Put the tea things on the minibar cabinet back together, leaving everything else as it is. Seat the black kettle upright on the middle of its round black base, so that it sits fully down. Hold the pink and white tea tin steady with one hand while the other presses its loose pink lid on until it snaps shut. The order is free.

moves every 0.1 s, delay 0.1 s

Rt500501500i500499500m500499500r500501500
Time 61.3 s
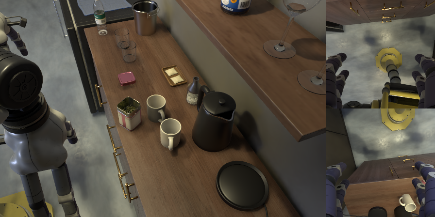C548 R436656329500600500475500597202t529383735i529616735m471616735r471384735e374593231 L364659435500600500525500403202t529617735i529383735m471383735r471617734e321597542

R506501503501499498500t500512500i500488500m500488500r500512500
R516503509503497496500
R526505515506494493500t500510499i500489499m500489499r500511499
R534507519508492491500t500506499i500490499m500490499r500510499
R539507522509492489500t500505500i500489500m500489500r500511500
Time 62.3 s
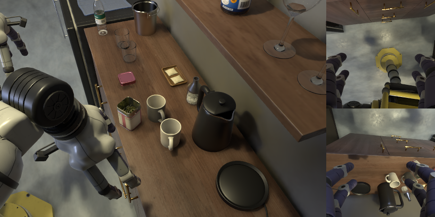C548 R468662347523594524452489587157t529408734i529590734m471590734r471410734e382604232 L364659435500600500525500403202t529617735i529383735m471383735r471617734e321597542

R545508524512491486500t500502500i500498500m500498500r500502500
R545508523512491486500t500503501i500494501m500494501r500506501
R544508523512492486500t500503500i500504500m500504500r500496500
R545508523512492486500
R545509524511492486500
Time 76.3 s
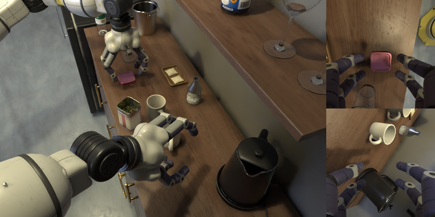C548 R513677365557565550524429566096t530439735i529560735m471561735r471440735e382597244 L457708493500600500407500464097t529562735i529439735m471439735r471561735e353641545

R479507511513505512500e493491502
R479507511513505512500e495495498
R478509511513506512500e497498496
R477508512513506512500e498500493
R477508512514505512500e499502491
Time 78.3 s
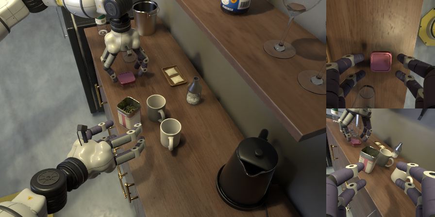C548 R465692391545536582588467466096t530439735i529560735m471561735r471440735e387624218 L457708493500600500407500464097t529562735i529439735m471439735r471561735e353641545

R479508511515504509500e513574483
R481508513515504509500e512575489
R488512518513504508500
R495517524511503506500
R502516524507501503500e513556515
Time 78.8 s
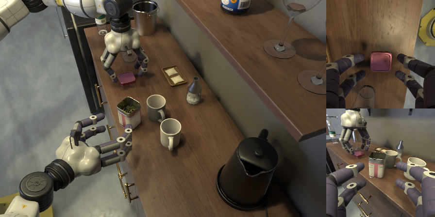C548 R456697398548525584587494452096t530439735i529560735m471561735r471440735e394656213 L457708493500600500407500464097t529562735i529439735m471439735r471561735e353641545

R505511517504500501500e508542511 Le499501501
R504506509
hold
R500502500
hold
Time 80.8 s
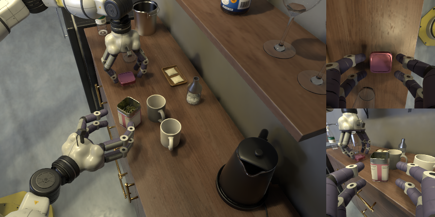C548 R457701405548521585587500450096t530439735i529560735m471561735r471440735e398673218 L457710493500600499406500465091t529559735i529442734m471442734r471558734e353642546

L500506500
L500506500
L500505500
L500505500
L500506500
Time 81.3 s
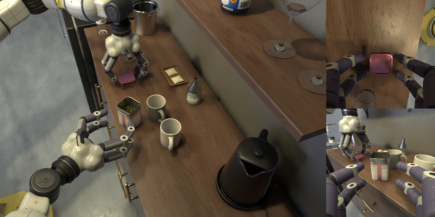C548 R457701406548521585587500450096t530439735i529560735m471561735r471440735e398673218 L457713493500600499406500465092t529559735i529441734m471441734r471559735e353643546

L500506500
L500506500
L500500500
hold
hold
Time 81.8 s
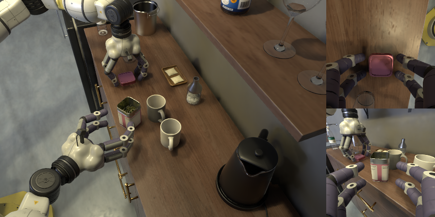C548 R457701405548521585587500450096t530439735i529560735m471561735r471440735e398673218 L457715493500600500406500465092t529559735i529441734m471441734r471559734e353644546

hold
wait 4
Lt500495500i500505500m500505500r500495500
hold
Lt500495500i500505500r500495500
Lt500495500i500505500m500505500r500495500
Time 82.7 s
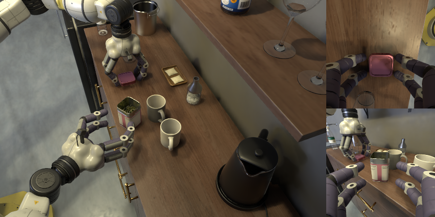C548 R457701406548521585587500450096t530439735i529560735m471561735r471440735e398673218 L457715493500600500406500465084t529555735i529445734m471445734r471555735e353644546

Lt500495500i500505500m500505500r500495500
Lt500495500i500505500r500495500
Lt500495500i500505500m500505500r500495500
Lt500499500i500501500m500505500r500495500
Li500499500m500505500r500499500
Lt500491498i500512498m500511498r500489498
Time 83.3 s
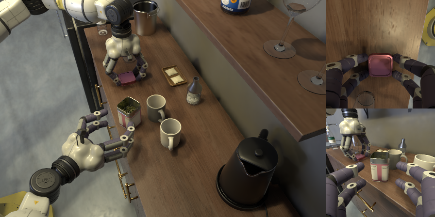C548 R457701406548521585587500450096t530439735i529560735m471561735r471440735e398673218 L457715493500600500406500465075t529549735i529449735m471451735r471550735e353644546

Lt500482495i500525494m500523494r500476494
Lt500475493i500535490m500533491r500465490
hold
Lr500468491
Lm500532491
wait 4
L500501500
hold
hold
R504505506t500501500i500499500m500499500e503510507 L500491499
R507509514t500504500i500496500m500496500r500503500e506523514 L500481497500499500500
R511512521t500506499i500491499m500492499r500508499e508535521 L501470489500497499500
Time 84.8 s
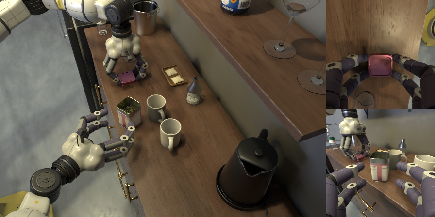C548 R457701406549521585587500450096t530439735i529560735m471561735r471440735e398674219 L457715493500600500406500465070t530547734i529451734m471452734r471547734e353644546

R513513524t500503500i500497500m500497500r500503500e507541523 L501465479500495499500
R514512524t500508499i500489499m500489499r500511499e506539524 L502466466501493499500
R513509523t500499500i500502500m500502500r500498500e505534524 L502470456501490499500
R510506519501501499500i500503500e503530519 L501476452500489499500
R508504515t500504501i500496501m500496501r500504501e501527515 L501476451499489498500
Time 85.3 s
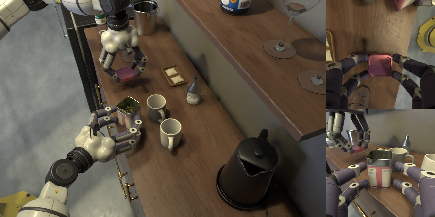C548 R464708418548522585587500451078t530447734i529551734m471551734r471448734e402689231 L458698480502600500411502454070t530547734i529451734m471452734r471547734e357635539

R504501507t500504500i500495500m500496500r500504500 L501477453499490498500
Rt500505500i500495500m500495500r500505500 L502476451499489498500
Rt500505500i500495500m500495500r500505500 L502477450499489498500
Ri500499500r500500501 L504479451500490498500e514482469
Rt500505500m500495500r500499500 L507485451499490498500e516483466
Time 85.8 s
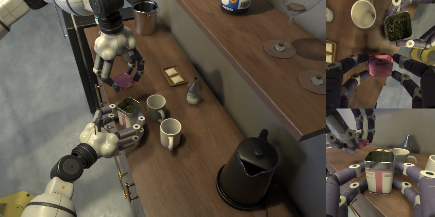C548 R466709422549521585587500450074t530450734i529549735m471549734r471450734e403696235 L459685453505600501423505436070t530547734i529451734m471452734r471547734e365626525

Ri500493499m500495499r500506499 L511491449499489498500e517487464
Rt500512497i500480496m500483496r500519496 L513498454499490498500e517492466
Rt500521494i500468491m500471492r500531492 L513503461499492498500
Rt500523493i500466489m500467490r500534490 L510507474499495498500
Ri500466490r500532491 L506510487
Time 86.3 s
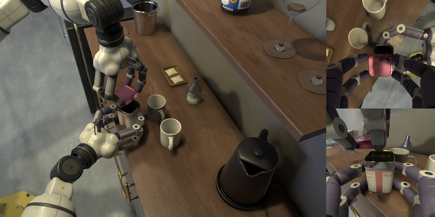C548 R466709422549521585587500450068t530454734i529547735m471546734r471452734e403696235 L465681428507600502437506422070t530547734i529451734m471452734r471547734e374620506

L502508497
hold
R500500500 L500500500499500499500
hold
hold
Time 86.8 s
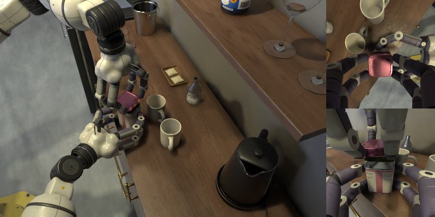C548 R466709422549521585587500450067t530454734i529547734m471546734r471453734e403696235 L466683425509600502439507421070t530547734i529451734m471452734r471547734e376621504

hold
hold
R500501500
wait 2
L499500500499499500500
R500501500 L499500500499498500500
L499504500
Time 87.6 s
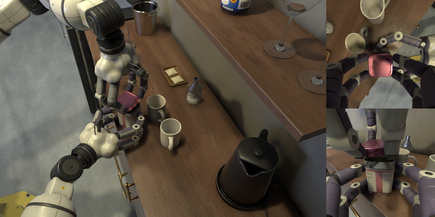C548 R466709423549521585587500450067t530454734i529547734m471546734r471453734e403696236 L466683425509600501439506421070t530547734i529451734m471452734r471547734e375621505

L500508500
L500510500
L500508500499500500500
L502505500
L504502501
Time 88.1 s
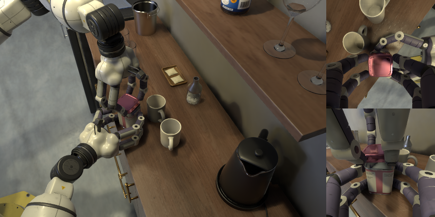C548 R466709423549521585587500450067t530454734i529547734m471546734r471453734e403696236 L466687425509600500440506420070t530547734i529451734m471452734r471547734e375623506

L504501501500500501500
L503501500500500502500
L503502500500500502500
L503502500500500503500
L502502501499500504500
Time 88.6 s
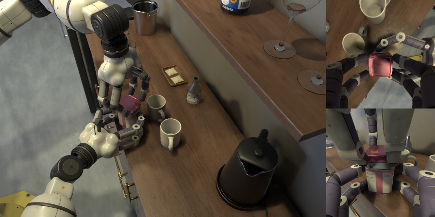C548 R466709423549521585587500450067t530454734i529547734m471546734r471453734e403696236 L467688425507600500440504420070t530547734i529451734m471452734r471547734e377624504

L502503500499500504500
L501503500
L500503500501500501500
L499504500
L499505500500499500500
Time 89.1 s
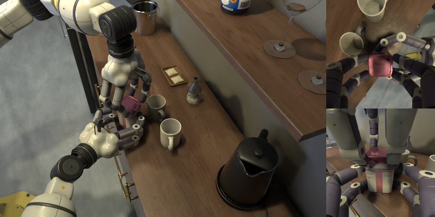C548 R466709423549521585587500450067t530454734i529547734m471546734r471453734e403696236 L468689425501600499440500420070t530547734i529451734m471452734r471547734e379625502

L499505500
L500504500
L500503500
L500502500
hold
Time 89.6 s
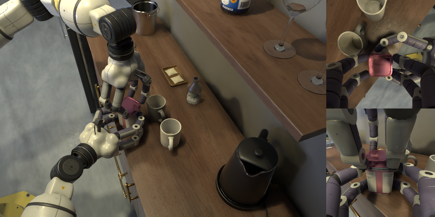C548 R466709423549521585587500450067t530454734i529547734m471546734r471453734e403696236 L467691425501600499441500420070t530547734i529451734m471452734r471547734e379626502

hold
L500503500
L500506500
L500508500
L500510500
L500512500
L500515500
L500517500
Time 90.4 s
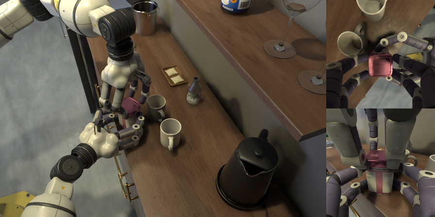C548 R466709423549521585587500450067t530454734i529547734m471546734r471453734e403696236 L467691425501600499441500420070t530546734i529451734m471452734r471547734e379626502

L500518500
L500521501
L501523501e501506503
L501525501
R501501500 L501501500
hold
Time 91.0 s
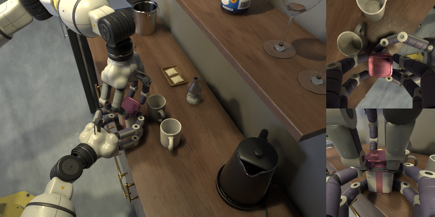C548 R466709423549521585587500450067t530454734i529547734m471546734r471453734e403697236 L467692425502600499441500420069t530546734i529451733m471452733r471547733e379626503

hold
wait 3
L500500500
hold
hold
hold
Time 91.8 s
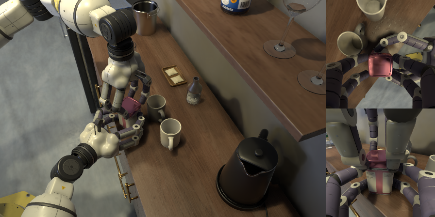C548 R466709423549521585587500450068t530454734i529548735m471546734r471452734e403696236 L467691425501600499441500420071t530547734i529451734m471451734r471547734e379626502

Rt500516496i500474493m500475494r500524495 Lt500483496i500525494m500524495r500476494
Rt500506499i500491499m500492499r500508499 Lt500494499i500509499m500508499r500492499
Rt500499500i500501500m500501500r500499500 Lt500501500i500499500m500499500r500501500
Rt500497500i500503500m500503500r500497500 Lt500503500i500497500m500497500r500503500
Rt500495500i500505500m500505500r500495500 Lt500505500i500496500m500496500r500505500
Rt500489500i500510500m500511500r500490500 Lt500511500i500491500m500490500r500510500
Rt500491500i500508500r500492500 Li500491500
Rt500495500i500505500m500506500r500495500 Lt500506500i500495500m500495500
R500500500r500499500 Lm500499501
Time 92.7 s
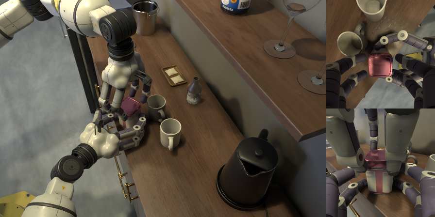C548 R466709423549521585587500450085t530445734i529555735m471554734r471445734e403697236 L467691425501600499441500420086t530556734i529444734m471444734r471555734e379626502

hold
Lr500500501
hold
L500499500
L500492500
R499500499 L498483501
R495498492 L492471501
R491495483 L486465502t500506501i500494501m500494500r500506500
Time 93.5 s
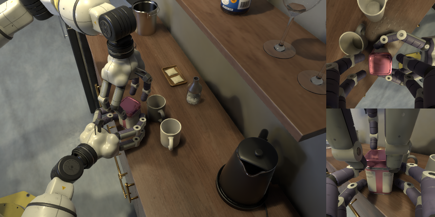C548 R466709423549521585587500450090t530442734i529558735m471558734r471442734e403697235 L467688425501600499440499420093t530559734i529440734m471441735r471559735e378624502

R486490472 L481463503t500514501i500487501m500486500r500514500
R482485467t500494500i500506500m500506500r500494500e488487464 L479468503t500513500
R481481466t500485500i500515500m500515500r500485500e488480464 L481475502
R482480469e488479468 L487483502
R487485477e490483475 L494493501
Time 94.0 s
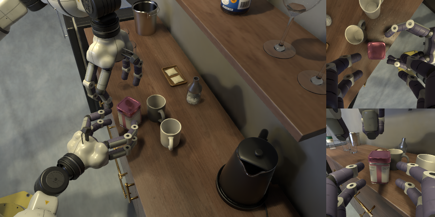C548 R458703408549520585586499450102t530436734i529563735m471563734r471437734e398693221 L458670426502600499441500420118t530572735i529428735m471428735r471572735e373617505

R492488484e493485483
R496494492e497490492
hold
hold
hold
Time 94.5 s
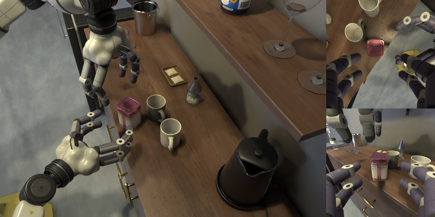C548 R454698400549521585587500450119t530428734i529572735m471572734r471427734e394688213 L456668426501600499441500420119t530573734i529428735m471427735r471572735e372616505

hold
L500500500
hold
hold
hold
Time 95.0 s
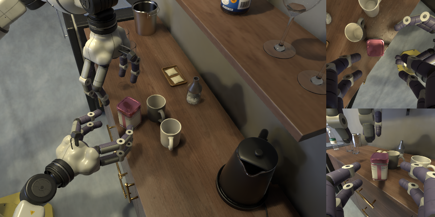C548 R454698400549521585587500450119t530428734i529572735m471572734r471427734e394687213 L456668426501600499441500420119t530573734i529428735m471427735r471572735e372616505

hold
hold
hold
hold
hold
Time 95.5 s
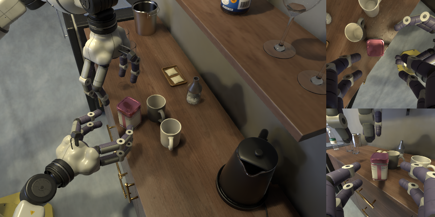C548 R454698400549521585587500450119t530428734i529572735m471572734r471427734e394687213 L456668426501600499441500420119t530573734i529428735m471427735r471572735e372616505

done
